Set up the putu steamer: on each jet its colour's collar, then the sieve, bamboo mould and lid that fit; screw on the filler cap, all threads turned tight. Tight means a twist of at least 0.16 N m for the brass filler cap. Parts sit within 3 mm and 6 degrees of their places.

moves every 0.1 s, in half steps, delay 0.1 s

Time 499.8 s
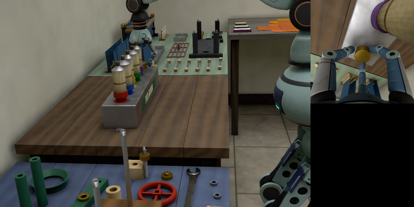C520 R481610669500600500402500522045t500470646i526515647m473516647e551513631

hold
R499498502500482500500
R499498502500450500500
R499500502500422500500i499499500
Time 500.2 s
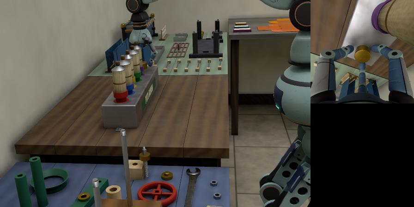C520 R481610669500600500401500516050t500468646i529517647m472516647e551513631

R500500500500402500500
R500500500500392500500
R500500500500388500500
R500500500500390500500
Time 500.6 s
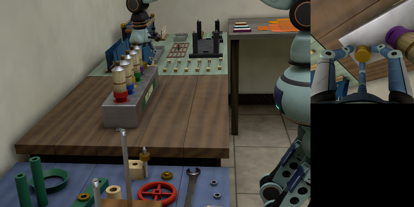C520 R481610669500600500413500450049t500468646i528516647m472516647e551513631

R500500500500388500500
R500500500500388500500
R500500500501390498500
R500500500501388498500
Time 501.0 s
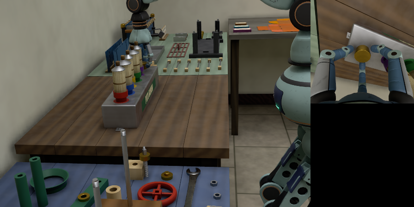C520 R481610669500600500478500402049t500468646i528516647m472516647e551512631

R500500500500390500500
R500500500500396500500
R500500500500408500500
R500500500500436500500
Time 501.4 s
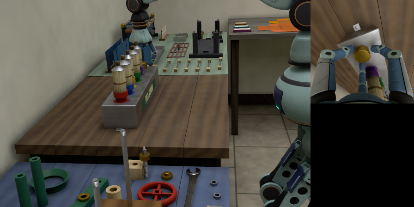C520 R481610669500600500557500418049t500468646i528516647m472516647e551513631

R500500500500468500500
hold
hold
hold
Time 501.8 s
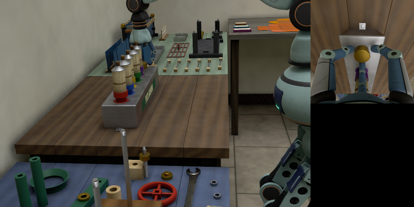C520 R481610669500600500579500438049t500468646i528516647m472516647e551513631

hold
Rt500511500i490495500m509494500
R501500498t500503500i495497499m504497499
Rt500503500i496498500m504498500
Rt500502499i498499499m503499499
